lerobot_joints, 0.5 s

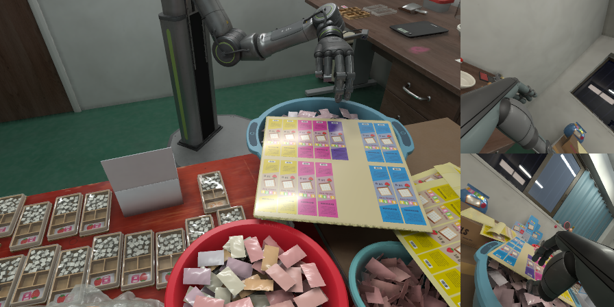R joints 24 -2 92 -66 -82 63, 693 -388 189, 27 -51 -82, 32 -75 58, 40, tips 18 27 148, 28 85 149, 7 84 149, -12 48 79, -26 47 71. L joints 7 43 104 80 -22 47, 673 372 340, 48 -87 -12, -88 -46 -11, 114, tips 18 13 147, 25 -124 148, 5 -124 149, -15 -125 145, -33 -123 122. Torso joints 775. Camera 865 -1139 601, -44 64 -63, 85 53 -6
{"right_j1.pos": 23.9, "right_j2.pos": -1.5, "right_j3.pos": 92.1, "right_j4.pos": -66.2, "right_j5.pos": -82.1, "right_j6.pos": 63.0, "right_grip.pos": 35, "right_thumb_x.pos": 17.9, "right_thumb_y.pos": 26.7, "right_thumb_z.pos": 148.0, "right_index_x.pos": 28.4, "right_index_y.pos": 84.5, "right_index_z.pos": 149.2, "right_middle_x.pos": 7.4, "right_middle_y.pos": 84.5, "right_middle_z.pos": 149.0, "right_ring_x.pos": -11.9, "right_ring_y.pos": 47.9, "right_ring_z.pos": 78.7, "right_little_x.pos": -25.6, "right_little_y.pos": 46.8, "right_little_z.pos": 71.3, "left_j1.pos": 6.8, "left_j2.pos": 42.6, "left_j3.pos": 104.3, "left_j4.pos": 80.3, "left_j5.pos": -21.9, "left_j6.pos": 46.8, "left_grip.pos": 100, "left_thumb_x.pos": 17.9, "left_thumb_y.pos": 12.6, "left_thumb_z.pos": 147.0, "left_index_x.pos": 25.1, "left_index_y.pos": -124.1, "left_index_z.pos": 148.4, "left_middle_x.pos": 4.7, "left_middle_y.pos": -124.5, "left_middle_z.pos": 149.1, "left_ring_x.pos": -14.9, "left_ring_y.pos": -125.3, "left_ring_z.pos": 144.7, "left_little_x.pos": -33.4, "left_little_y.pos": -123.0, "left_little_z.pos": 122.4, "t1.pos": 774.8}

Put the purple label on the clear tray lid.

{"right_j1.pos": 22.8, "right_j2.pos": 4.0, "right_j3.pos": 86.2, "right_j4.pos": -61.6, "right_j5.pos": -78.7, "right_j6.pos": 69.2, "right_grip.pos": 35, "right_thumb_x.pos": 18.1, "right_thumb_y.pos": 26.5, "right_thumb_z.pos": 148.0, "right_index_x.pos": 28.4, "right_index_y.pos": 84.6, "right_index_z.pos": 149.1, "right_middle_x.pos": 7.4, "right_middle_y.pos": 83.8, "right_middle_z.pos": 149.0, "right_ring_x.pos": -11.9, "right_ring_y.pos": 47.9, "right_ring_z.pos": 78.8, "right_little_x.pos": -25.4, "right_little_y.pos": 46.9, "right_little_z.pos": 71.3, "left_j1.pos": 6.8, "left_j2.pos": 42.6, "left_j3.pos": 104.2, "left_j4.pos": 80.5, "left_j5.pos": -21.9, "left_j6.pos": 46.7, "left_grip.pos": 100, "left_thumb_x.pos": 17.9, "left_thumb_y.pos": 12.6, "left_thumb_z.pos": 147.0, "left_index_x.pos": 25.1, "left_index_y.pos": -124.1, "left_index_z.pos": 148.4, "left_middle_x.pos": 4.7, "left_middle_y.pos": -124.5, "left_middle_z.pos": 149.1, "left_ring_x.pos": -14.9, "left_ring_y.pos": -125.3, "left_ring_z.pos": 144.7, "left_little_x.pos": -33.4, "left_little_y.pos": -123.0, "left_little_z.pos": 122.4, "t1.pos": 774.9}
